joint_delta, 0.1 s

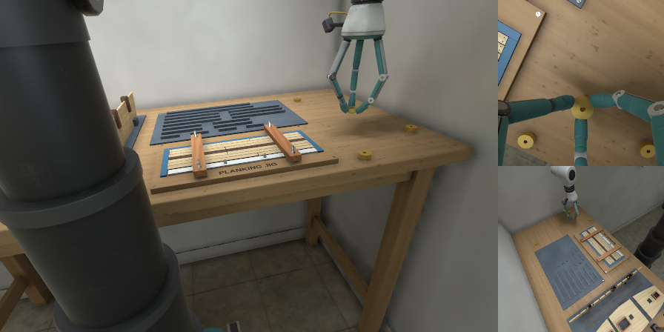R joints 29 94 -71 107 -100 49 -73, 272 -485 888, 0 0 -100, 0 -100 0, 19, tips 0 -14 199, 15 9 200, -14 8 199. Torso joints 527. Base. Camera -242 -130 1070, 86 -17 -49, -23 -97 -6

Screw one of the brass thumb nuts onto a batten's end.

R508463528537450553298485t500513496i483490493m515491495 B500500500
